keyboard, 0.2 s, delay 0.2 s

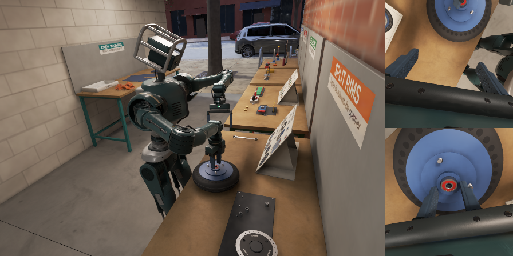R 72 649 965, 0 100 0, 64 0 77, 42. L 114 520 1147, -6 92 -38, -99 0 15, 110. Base. Camera 749, -3 41 91, 100 8 0

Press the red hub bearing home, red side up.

R> d1 f2
